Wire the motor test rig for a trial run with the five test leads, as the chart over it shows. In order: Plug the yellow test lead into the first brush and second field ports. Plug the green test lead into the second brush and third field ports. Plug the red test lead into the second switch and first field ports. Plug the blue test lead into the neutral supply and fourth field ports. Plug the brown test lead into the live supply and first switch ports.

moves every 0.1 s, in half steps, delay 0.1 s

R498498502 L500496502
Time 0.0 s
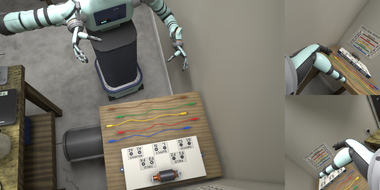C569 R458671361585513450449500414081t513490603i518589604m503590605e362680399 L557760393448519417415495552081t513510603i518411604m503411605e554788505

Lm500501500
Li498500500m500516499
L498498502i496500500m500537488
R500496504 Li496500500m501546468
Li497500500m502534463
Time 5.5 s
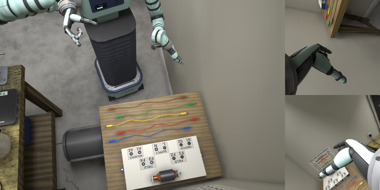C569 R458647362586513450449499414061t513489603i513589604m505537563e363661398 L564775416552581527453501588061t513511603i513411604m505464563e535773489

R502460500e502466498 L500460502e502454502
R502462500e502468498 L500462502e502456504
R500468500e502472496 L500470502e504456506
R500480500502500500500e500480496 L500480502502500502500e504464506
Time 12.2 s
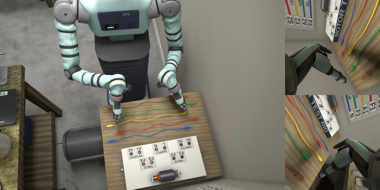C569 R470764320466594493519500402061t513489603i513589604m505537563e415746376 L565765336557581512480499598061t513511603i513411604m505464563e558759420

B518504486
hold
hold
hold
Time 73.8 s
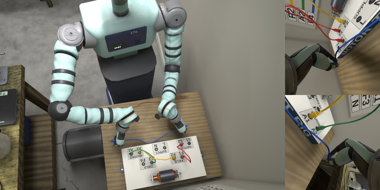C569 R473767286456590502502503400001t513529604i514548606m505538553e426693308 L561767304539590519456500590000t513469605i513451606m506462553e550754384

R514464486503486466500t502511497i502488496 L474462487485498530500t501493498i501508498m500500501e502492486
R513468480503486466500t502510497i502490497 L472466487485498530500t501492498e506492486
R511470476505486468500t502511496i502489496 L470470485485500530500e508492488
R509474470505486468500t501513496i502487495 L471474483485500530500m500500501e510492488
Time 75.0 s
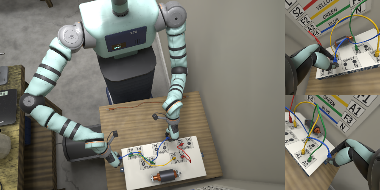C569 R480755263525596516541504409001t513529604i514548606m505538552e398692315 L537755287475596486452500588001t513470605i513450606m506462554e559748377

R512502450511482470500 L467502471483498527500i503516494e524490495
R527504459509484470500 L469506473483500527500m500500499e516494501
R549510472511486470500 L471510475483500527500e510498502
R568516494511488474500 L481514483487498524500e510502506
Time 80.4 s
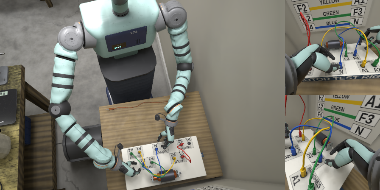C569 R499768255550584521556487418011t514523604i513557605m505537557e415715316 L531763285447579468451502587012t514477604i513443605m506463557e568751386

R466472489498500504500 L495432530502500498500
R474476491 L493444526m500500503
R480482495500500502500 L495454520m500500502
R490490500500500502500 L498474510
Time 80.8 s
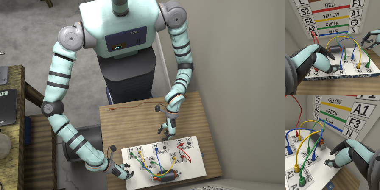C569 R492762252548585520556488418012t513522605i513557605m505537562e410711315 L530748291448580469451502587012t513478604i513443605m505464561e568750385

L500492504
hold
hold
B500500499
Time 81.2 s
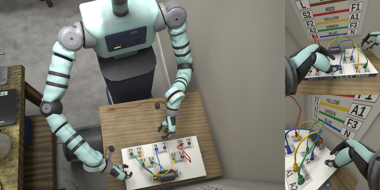C569 R490761251547586520556488418012t513522605i513557605m505537562e409710315 L530745292448580469451502587012t513478604i513443605m505464562e568749384

B495498491
B486495476
B476492460
B469490447
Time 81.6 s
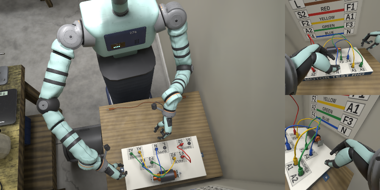C569 R481762254548586518552489415012t513522605i513557605m505537562e404710320 L522746292446580473455501590012t513478604i513443605m505464562e565750384

B464489438
B461488434
B462488435
B466489442
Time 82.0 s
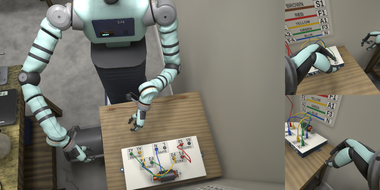C569 R441761273551586508535488407012t513522605i513557605m505537562e380710350 L489745303443580483473502596012t513478604i513443605m505464562e551750383

B473491452
B481494467
B491497484
hold
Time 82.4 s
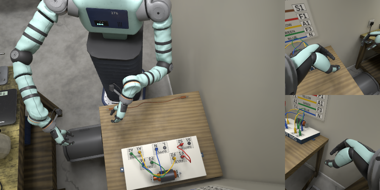C569 R418761290551586501523488403012t513522605i513557605m505537562e367710376 L469745313441580490486502599012t513478604i513443605m505464562e539749384

hold
hold
hold
hold
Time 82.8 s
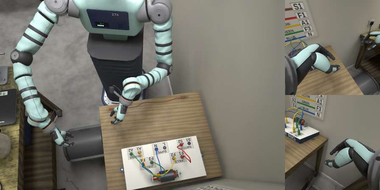C569 R418762288551586502523488403012t513522605i513557605m505537562e366710377 L470746311441580491486501599012t513478604i513443605m505464562e539749384

hold
hold
hold
R498492502500500504500 L512480510500500498500
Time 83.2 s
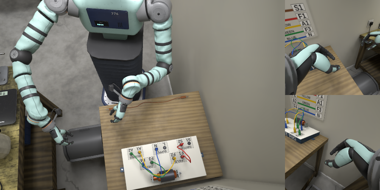C569 R418761289551586501523488403012t513522605i513557605m505537562e366710378 L469745312441580490486502599012t513478604i513443605m505464562e539750384

R492484510500500508500 L521460525
R493476518498502512500 L535448539500500496500
R497474526497502516500 L551444546502500492500
R511476532497502520500 L569456546502500488500
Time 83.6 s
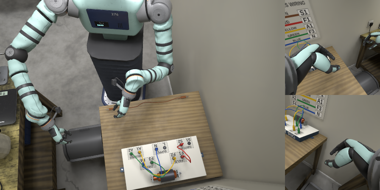C569 R416759291545589500523489403012t513522605i513557605m505537562e363706378 L475737318443582490486502599012t513478604i513443605m505464562e540749384

R527480537499502522500 L585472543502500488500
R539484541499502522500 L593488537502500488500
R545490544499502522500 L595500531504500486500
R549492544499502520500 L595510529504500486500
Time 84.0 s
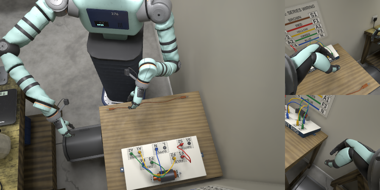C569 R421756299530595498523491403012t513522605i513557605m505537562e359695378 L494733327450586491486502599012t513478604i513443605m505464562e550749387

R547492540497502518500 L587516525502500488500
R529494525498502512500 L552510516502500492500
L516502507
L500498502
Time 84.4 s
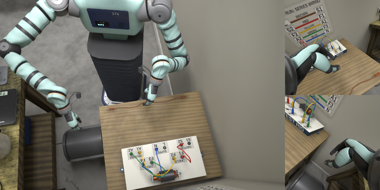C569 R429755305519598496522492403012t513522605i513557605m505537562e361694377 L509735331457590493486501599012t513478604i513443605m505464562e562748395

hold
hold
hold
R502496504
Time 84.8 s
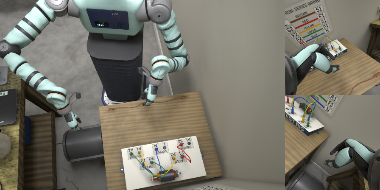C569 R429755305519598496522492403012t513522605i513557605m505537562e361694377 L509736330457590493486501599012t513478604i513443605m505464562e562748395

hold
hold
hold
Le476514503
Le442532506
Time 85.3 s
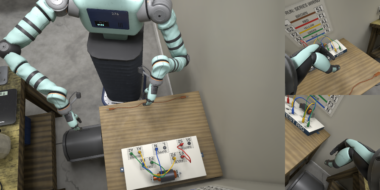C569 R429755305519598496522492403012t513522605i513557605m505537562e361694377 L509735331457590493486501599012t513478604i513443605m505464562e562748395

R500498504 Le420538507
Le410534505
L500496502e408526505
R500496502 Le406518505
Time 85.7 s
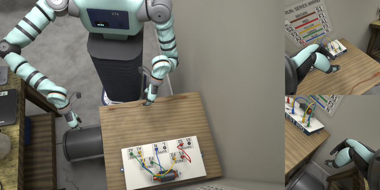C569 R429755305519598496522492403012t513522605i513557605m505537562e361694377 L509735331456590493486501599012t513478604i513443605m505464562e546755397

Le426510504
hold
hold
R506496506 L508500504498500498500
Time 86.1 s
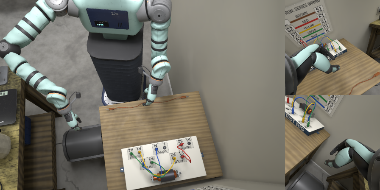C569 R429755305519598496522492403012t513522605i513557605m505537562e361694377 L509735331457590493486500599012t513478604i513443605m505464562e532757398

R523498521500500508500 L540510511500500494500e560502514
R543498537497502518500 L573520520500498488500e609496532
R557498544497502522500 L591526525502498486500e597496545
R559498544497502522500 L593528527503500484500e560498548
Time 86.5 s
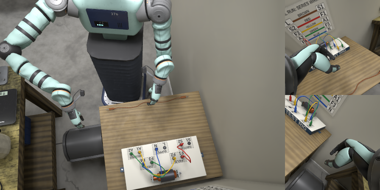C569 R433755309513599496522493403012t513522605i513557605m505537562e363695375 L517738333462592493485501599012t513478604i513443605m505464562e544757401

R555502544497502522500 L589532525503500482500e540502549
R553506544497502524500 L585536525505500480500e532502551
R551508542497502526500 L581536527505500476500e526500551
R551512544499504526500 L579538529505498472500
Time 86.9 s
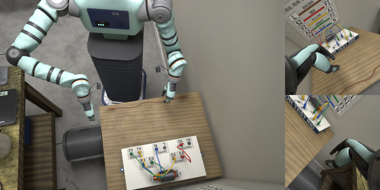C569 R445756319495600493522494403012t513522605i513557605m505537562e373695368 L537746338474596495485501599012t513478604i513443605m505464562e555757413

R551516544499504526500 L573542528505498468500
R547520542497502528500 L567544530505500466500
R537524535497502528500 L553542530505500466500
R529524531497504524500 L539540525505498464500
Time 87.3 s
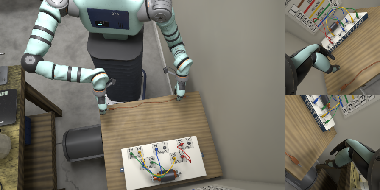C569 R456760328475596492520497402012t513522605i513557605m505537562e390698362 L555756344497600499485501599012t513478604i513443605m505464562e560757425

R523526527497502522500 L527538523505498464500
R519530523497502522500 L521540523507498464500
R515534519497502520500e558516500 L517542521507498464500
R513536518499502518500 L513544518505500464500e493500532
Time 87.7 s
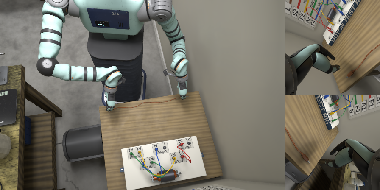C569 R461767333458590491519499402012t513522605i513557605m505537562e404702360 L564766349524597504484500599012t513478604i513443605m505464562e561756435

R511540516499502516500 L512546514505500466500e491502526
R510542512497502516500 L508546512505500466500
R506536508498502512500 L504540510505500470500
R504530506500500508500 L502532508503500478500
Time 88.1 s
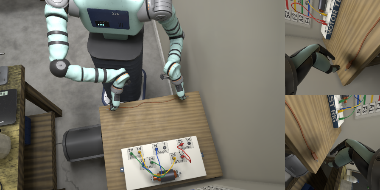C569 R464776336446583491517500401012t513522605i513557605m505537562e415707361 L567776352548587508484500599012t513478604i513443605m505464562e560756441

R502518506500500504500 L500516504500500486500
R500504504 L500504502
hold
R498498502
